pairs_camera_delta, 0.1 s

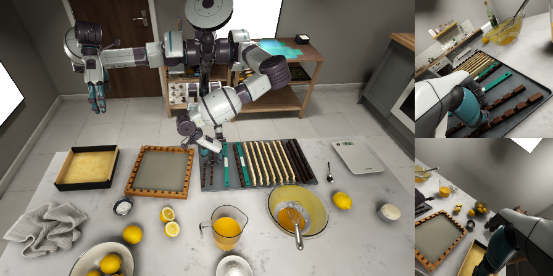R -423 -162 957, -1 72 69, 10 69 -72, 119, tips 21 -14 152, 30 130 154, 6 130 155. L 25 115 1150, 3 72 70, -100 -1 5, 15, tips 21 -41 153, 30 -76 155, 6 -76 155. Base. Camera 913, 0 -72 -70

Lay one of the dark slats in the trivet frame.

R: position x=+0 y=+0 z=+0 | L: position x=+0 y=+3 z=+3 grip=-1 thumb thumb_x=+0 thumb_y=+0 thumb_z=+0 index index_x=+0 index_y=+0 index_z=+0 middle middle_x=-1 middle_y=+0 middle_z=+0 | base forward=+0 left=+0 turn_left=+0.0
